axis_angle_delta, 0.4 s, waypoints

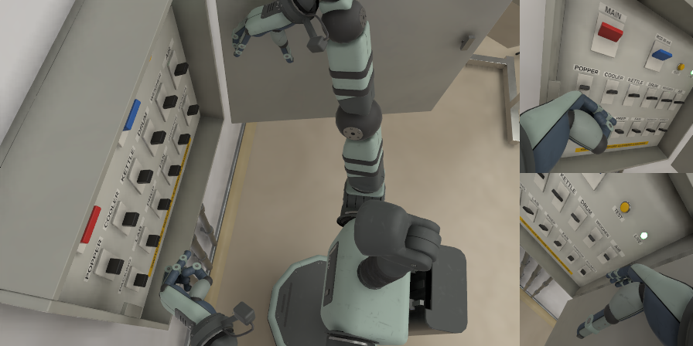R 358 -301 1544, 0 0 -100, 100 0 0, 81, tips 13 -10 103, 18 89 104, 3 90 105, -11 90 102. L 412 82 1477, 15 -92 -37, -99 -12 -10, 0, tips 18 -38 68, 15 -41 105, 5 -37 62, -8 -34 55. Camera 270 189 2125, 8 -39 -92, -98 -19 0

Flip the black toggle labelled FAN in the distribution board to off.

right position: 0.1 -0.1 0.0; rotation: -0.01 1.00 0.07 0.1
left position: 2.1 -11.0 -4.7; rotation: 0.77 -0.49 0.42 25.2; thumb: 0.0 0.0 0.0; index: 0.0 0.0 0.0; middle: 0.0 0.0 0.0; ring: 0.0 0.0 0.0
